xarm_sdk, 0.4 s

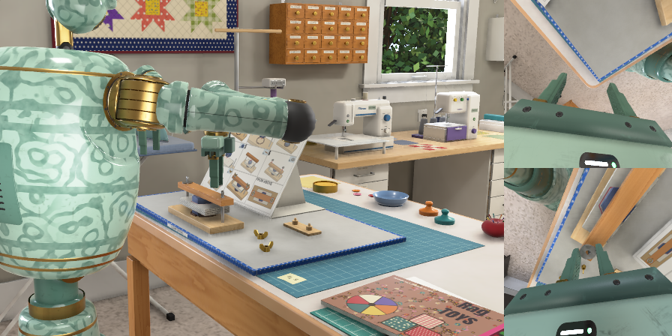R 358 -192 141, 0 0 -100, 93 37 0, 29. L 527 197 165, 1 0 -100, -96 -28 -1, 76. Base. Camera -865 -1137 484, 81 55 -20, 57 -82 1
right.set_servo_cartesian([357.9, -191.9, 140.9, -179.8, -0.1, 111.8])
right.set_gripper_position(221)
left.set_servo_cartesian([526.8, 197.5, 165.1, -179.3, 0.0, -73.6])
left.set_gripper_position(586)
base.move(0.0, 0.0, 0.0)

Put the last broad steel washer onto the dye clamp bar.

right.set_servo_cartesian([358.3, -193.7, 139.2, -179.8, -0.2, 111.8])
right.set_gripper_position(137)
left.set_servo_cartesian([526.8, 197.3, 165.2, -179.3, 0.0, -73.6])
base.move(0.0, -0.3, 0.0)
